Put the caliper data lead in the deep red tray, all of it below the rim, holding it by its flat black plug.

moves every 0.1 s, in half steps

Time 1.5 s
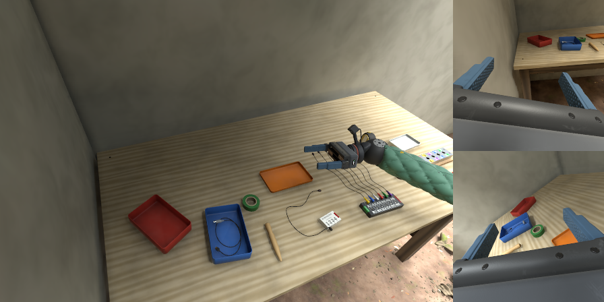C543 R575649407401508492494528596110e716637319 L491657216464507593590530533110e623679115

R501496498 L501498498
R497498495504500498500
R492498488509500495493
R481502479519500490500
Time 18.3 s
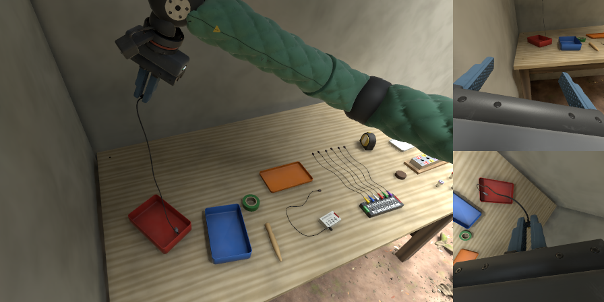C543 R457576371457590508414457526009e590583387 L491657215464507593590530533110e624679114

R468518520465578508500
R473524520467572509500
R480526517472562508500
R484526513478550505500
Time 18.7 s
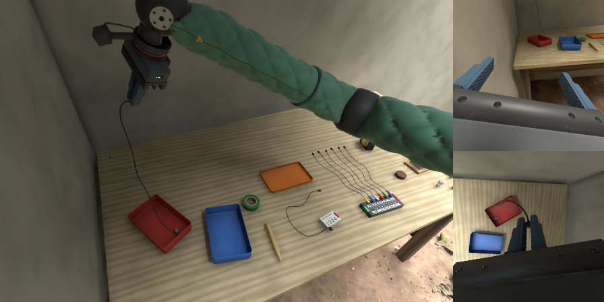C543 R450582377457590509450468581009e585589383 L491657216464507593590530533110e624679114

R488516508487532503500
R493512502492520501500
hold
R501498498499502502500
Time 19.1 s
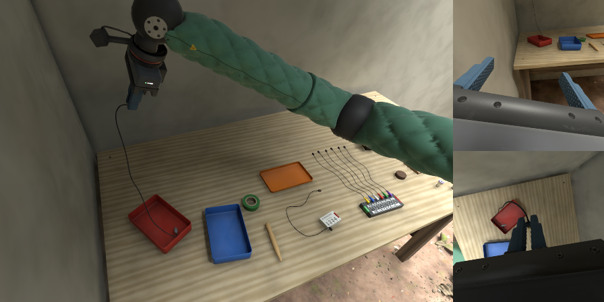C543 R448586378458590509465474590009e584592382 L491657215464507593590530533110e624679114

hold
hold
hold
hold
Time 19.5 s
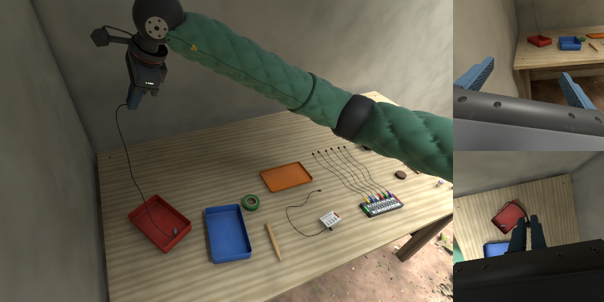C543 R448586378457590509465474590009e584592382 L491657215464507593590530533110e624679114

hold
hold
hold
hold
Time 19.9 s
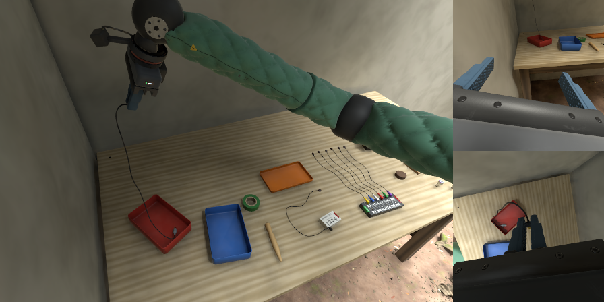C543 R448586378457590509465474590009e584592382 L491657215464507593590530533110e624679114

hold
hold
hold
hold
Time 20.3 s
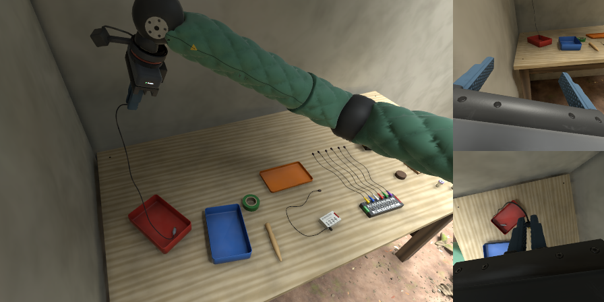C543 R448586378457590509465474590009e584592382 L491657215464507593590530533110e624679114

hold
hold
hold
hold
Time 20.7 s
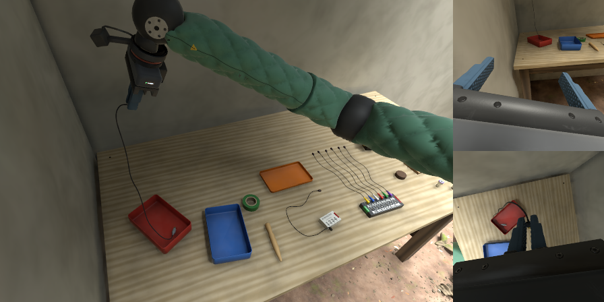C543 R448586378457590509465474590009e584592382 L491657215464507593590530533110e624679114

hold
hold
hold
hold
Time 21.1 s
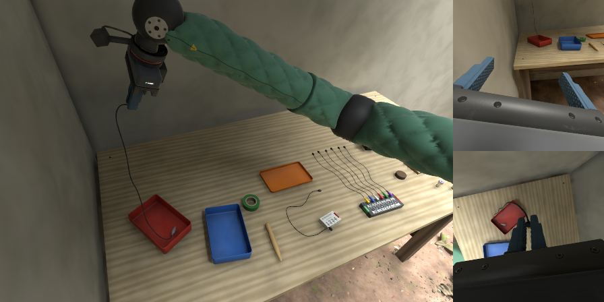C543 R448586378457590509465474590009e584592382 L491657215464507593590530533110e624679114

hold
hold
hold
hold
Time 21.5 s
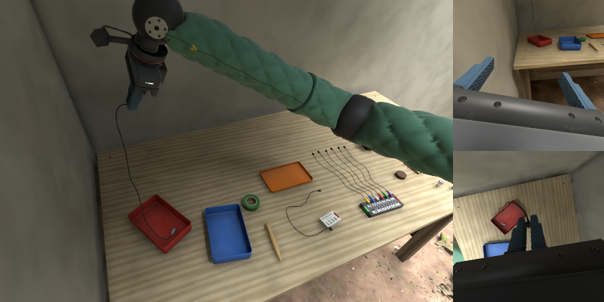C543 R448586378457590509465474590009e584592382 L491657215464507593590530533110e624679114

hold
hold
hold
hold
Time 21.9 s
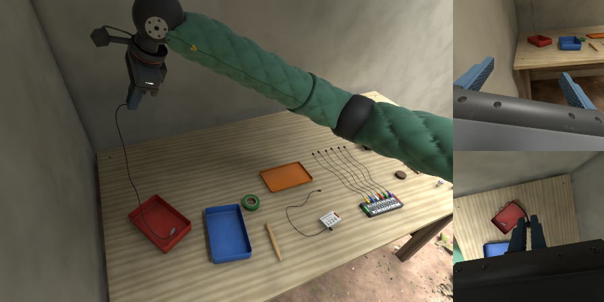C543 R448586378457590509465474590009e584592382 L491657215464507593590530533110e624679114

hold
hold
hold
hold
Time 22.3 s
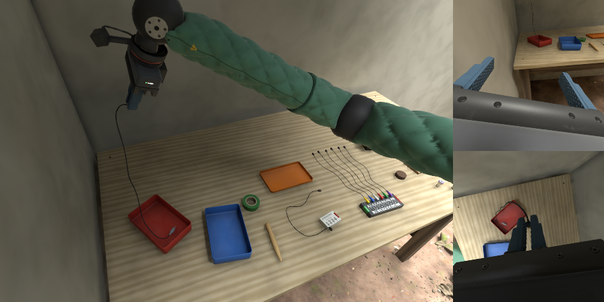C543 R448586378457590509465474590009e584592382 L491657215464507593590530533110e624679114

hold
hold
hold
hold
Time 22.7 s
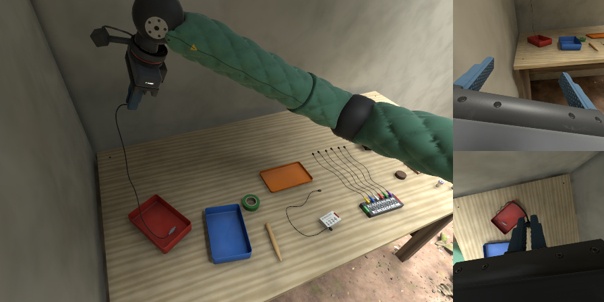C543 R448586378457590509465474590009e584592382 L491657215464507593590530533110e624679114

hold
hold
hold
hold
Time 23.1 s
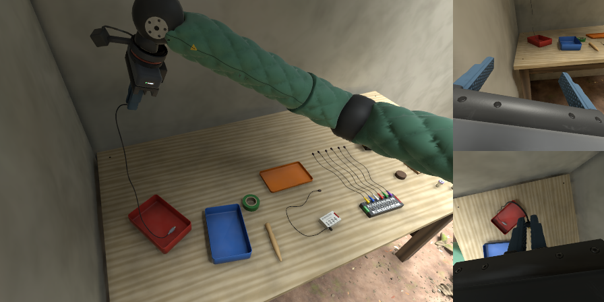C543 R448586378457590509465474590009e584592382 L491657215464507593590530533110e624679114

hold
hold
hold
hold
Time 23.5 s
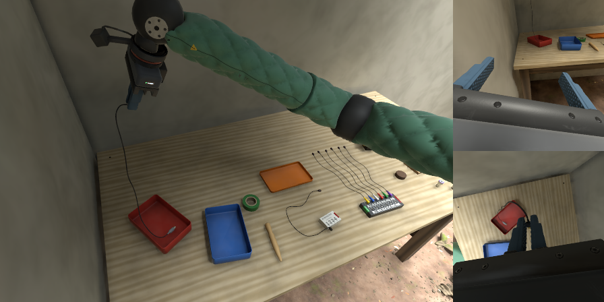C543 R448586378457590509465474590009e584592382 L491657215464507593590530533110e624679114

hold
hold
hold
hold
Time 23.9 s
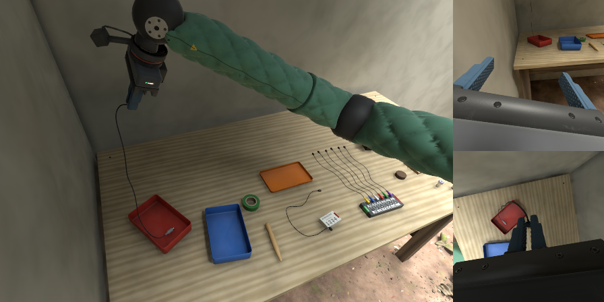C543 R448586378457590509465474590009e584592382 L491657215464507593590530533110e624679114

hold
hold
hold
hold
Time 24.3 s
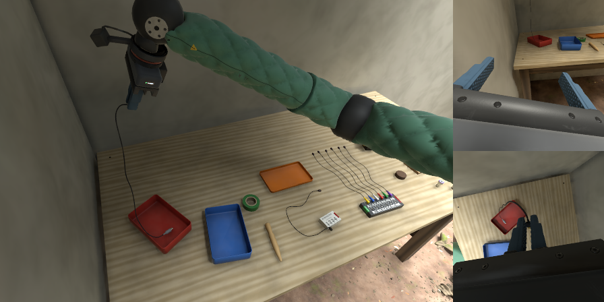C543 R448586378457590509465474590009e584592382 L491657215464507593590530533110e624679114

hold
hold
hold
hold
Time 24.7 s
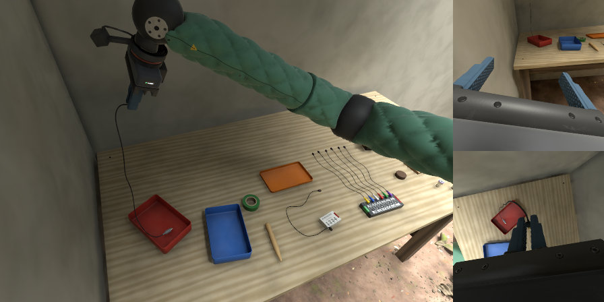C543 R448586378457590509465474590009e584592382 L491657215464507593590530533110e624679114

hold
hold
hold
R521502509497512500500
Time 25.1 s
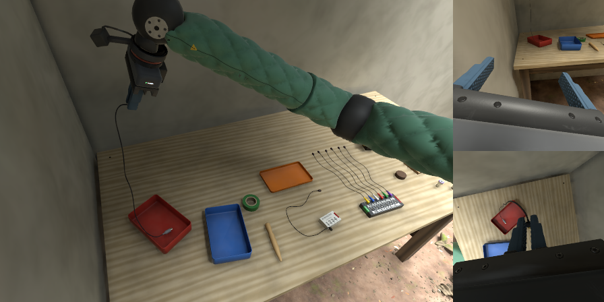C543 R448586378457590509465474590009e584592382 L491657215464507593590530533110e624679114

R543508523493524502500e530514507
R567516538486540504500
R579524542482552503500
R579528542481560505500
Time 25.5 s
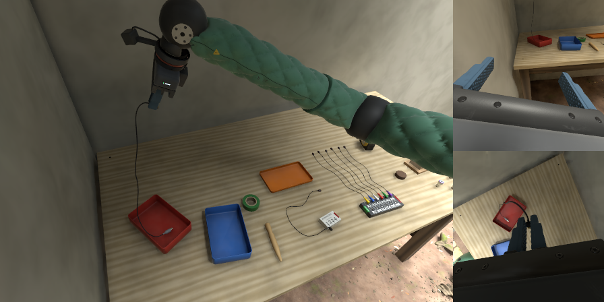C543 R460590386458590513493483598009e597594386 L491657215464507593590530533110e624679114

R570532532479562506500
R557534519476566506500e547528500
R544534503475566508500e529536490
R529538487472572508500e510546482
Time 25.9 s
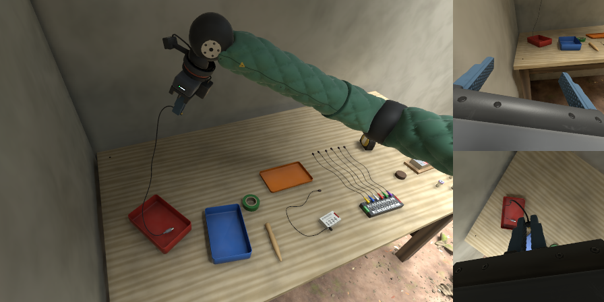C543 R473598391460590517540501592009e610599386 L491657215464507593590530533110e624679114

R519538477471578510500e495554475
R507536464470580511500e478564467
R497530456469578513500e468568458
R490524450469576513500e462556461
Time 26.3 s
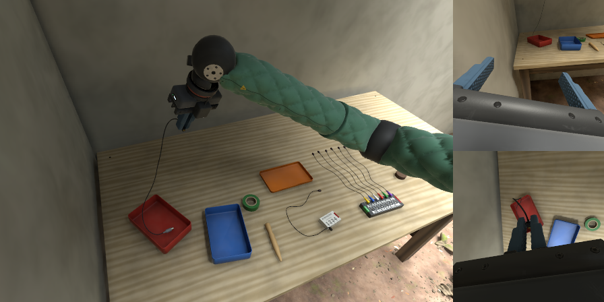C543 R474606385462591518583524551009e608611380 L491657216464507593590530532110e624679114

R483516445469574513500e463534472
R477506440471568513500e461516481
R471500437471564513500e456512481
R461500431470564514500e450506482
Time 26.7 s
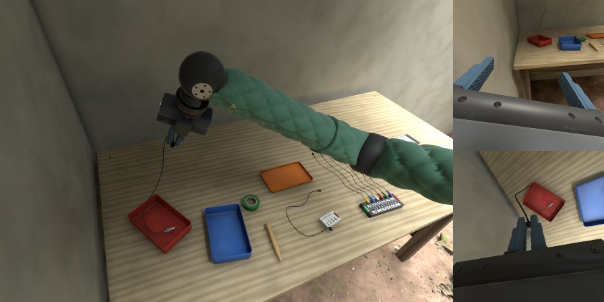C543 R470609374463591518593537503009e600617375 L491657216464507593590530533110e624679114

R454502430471560513500e447502482
R445508426471560513500e435512469
R436516424470560511500e427516463
R428528424473558511500e423520455
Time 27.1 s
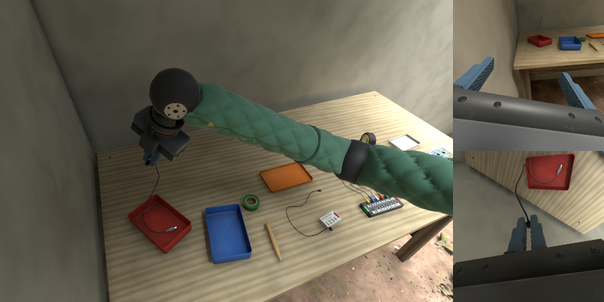C543 R457612357462591515576540448009e587619370 L491657215464507593590530533110e624679114

R425538430477556509500e422536438
R425550437480554509500
R424558447480550509500
R433562465484544510500
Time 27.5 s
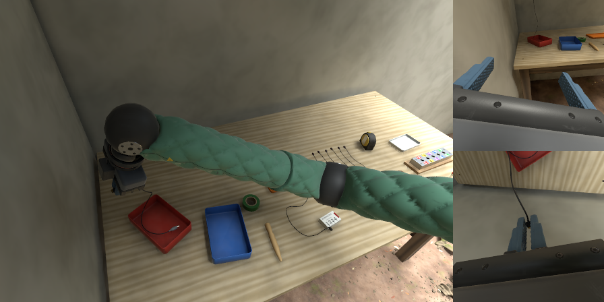C543 R440623344462592514546532417009e572627356 L491657215464507593590530533110e624679114

R440568481485540508500
R451576503488534508500
R459586518488532508500
R472590534491528508500
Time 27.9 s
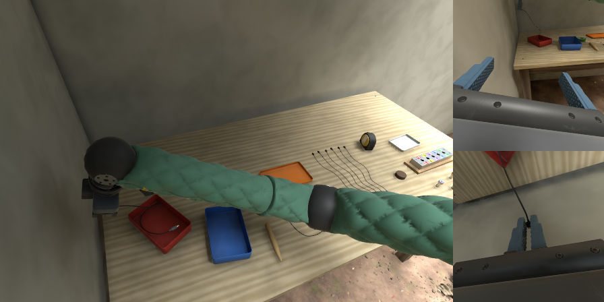C543 R428640344461591515520524405009e567635344 L491657215464507593590530533110e624679114

R486594545493524505500e503536459
R502586551496518502500e508532468
R517584555497512497500
R527578561498508493500
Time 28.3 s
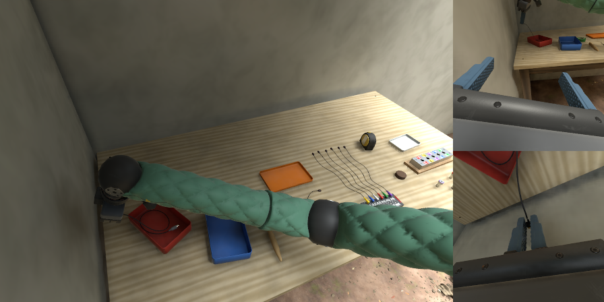C543 R426658353462591516507520402009e569641339 L491657215464507593590530533110e624679114

R535578561496508492500
R538572555496506492500
R537566549499504492500
R533558538499504492500
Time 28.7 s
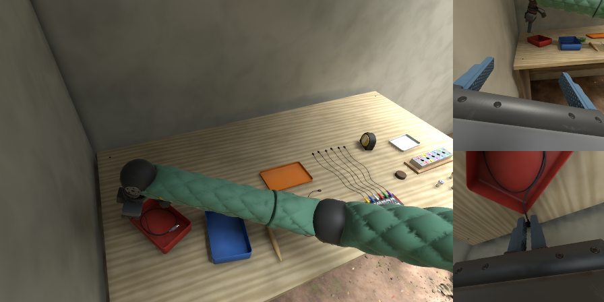C543 R434677367469594516503517402009e575643341 L491657216464507593590530533110e624679114

R527552527499504494500
R517542517500502497500
R511540509500502497500
R506534502
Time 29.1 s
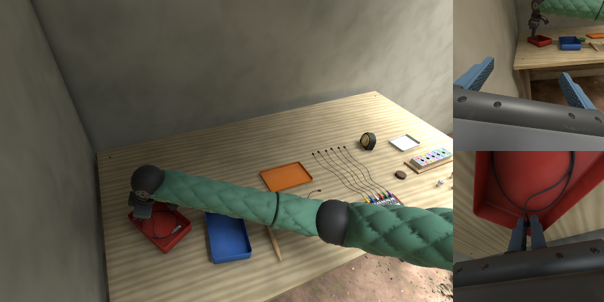C543 R438687372473595515501516401009e577644341 L491657215464507593590530533110e624679114

R501528498
R501516496
R499508494
R500502497
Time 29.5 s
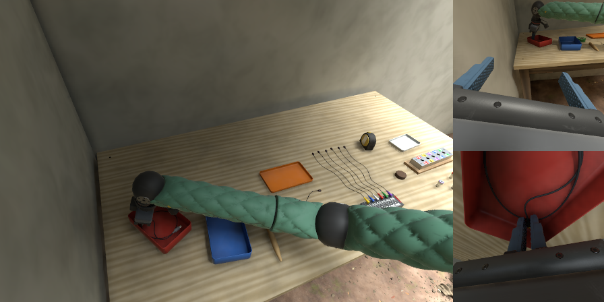C543 R438693371473595516501516401009e577645340 L491657216464507593590530533110e624679114

R501498498
hold
hold
hold
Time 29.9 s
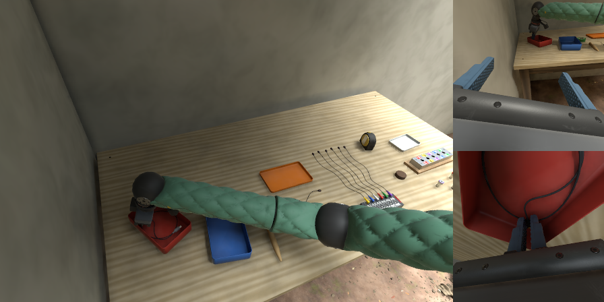C543 R438693371473595516501516401009e577645340 L491657215464507593590530533110e624679114

hold
hold
R500494500
hold
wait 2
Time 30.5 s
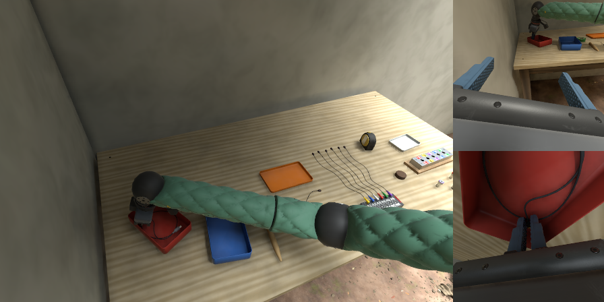C543 R438693372473595516501516401009e577645340 L491657215464507593590530533110e624679114

R503496497500500500510
hold
hold
hold
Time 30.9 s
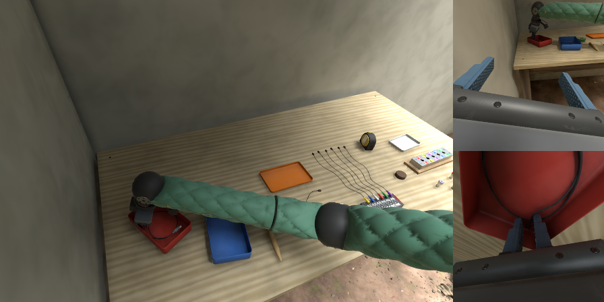C543 R438693372473595515501516401019e577645340 L491657215464507593590530533110e624679114

R501490498
R503478497
R507458495
R512436492
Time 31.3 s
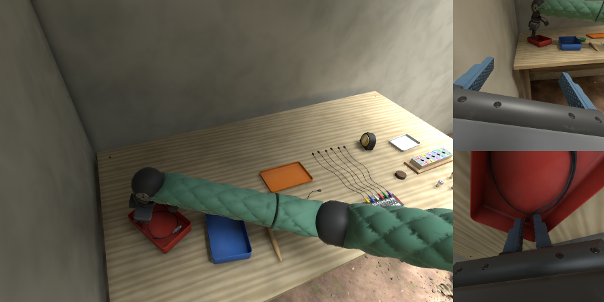C543 R438687371473595516501516401019e577645341 L491657216464507593590530533110e624679114

R526424485502494501516
R543422476509482502500
R560424469515472504534
R568422462517468504500
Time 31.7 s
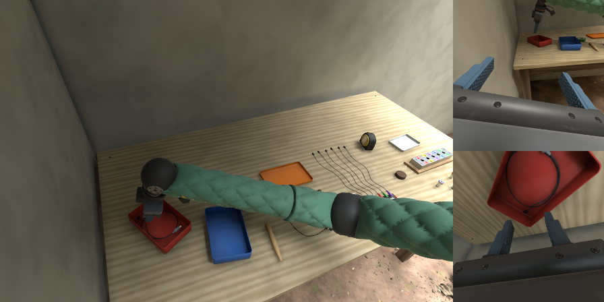C543 R446673367469594518512522403052e587644347 L491657215464507593590530533110e624679114

R569426461517468504518
R559436463515472504500
R544450472512478502500
R530466483507486501500
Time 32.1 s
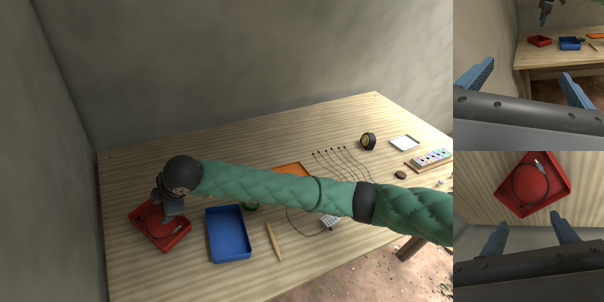C543 R459659359462590522531534412070e601642356 L491657215464507593590530533110e624679114

R517482488503492500500
hold
hold
hold
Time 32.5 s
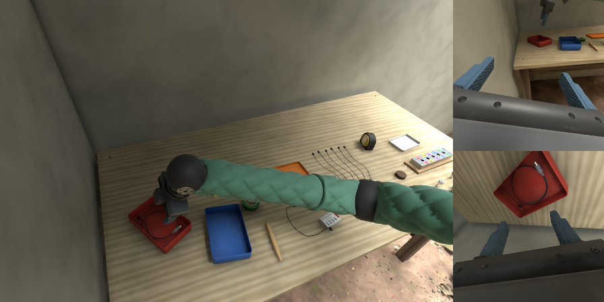C543 R461658359462590521533535412070e603641357 L491657216464507593590530532110e624679114

hold
hold
hold
R501496498
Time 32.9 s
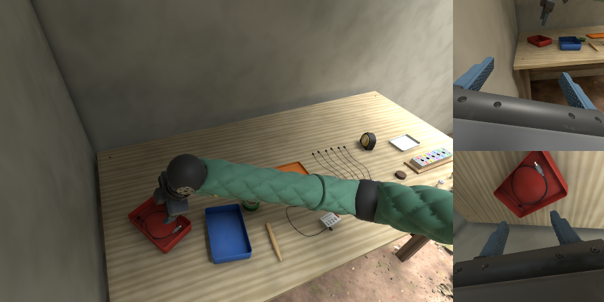C543 R461658359462590521533535412070e603641357 L491657216464507593590530533110e624679114

hold
hold
hold
hold
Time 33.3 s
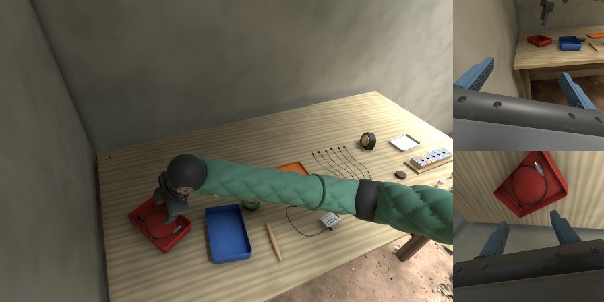C543 R461658359462590521533535412070e603641357 L491657215464507593590530533110e624679114

done
